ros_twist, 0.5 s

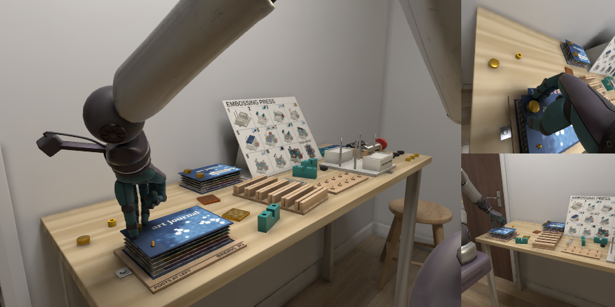R 566 216 63, -1 0 -100, 79 -62 -1, 35, tips 15 22 125, 24 72 125, 6 72 125, -10 40 66, -21 39 59. Base. Camera 83 433 298, 71 -67 -21, -69 -72 -3

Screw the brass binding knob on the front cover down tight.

twist: {linear: {x: 0.003, y: 0.005, z: 0.003}, angular: {x: 0.00, y: 0.00, z: 0.80}}
gripper: {position: 0.031}
thumb: {thumb_x: 0.000, thumb_y: 0.003, thumb_z: 0.000}
index: {index_x: 0.000, index_y: -0.002, index_z: 0.000}
middle: {middle_x: 0.000, middle_y: -0.002, middle_z: 0.000}
ring: {ring_x: 0.000, ring_y: 0.000, ring_z: 0.000}
little: {little_x: 0.000, little_y: 0.000, little_z: 0.000}
cmd_vel: {linear: {x: 0.000, y: 0.000}, angular: {z: 0.000}}
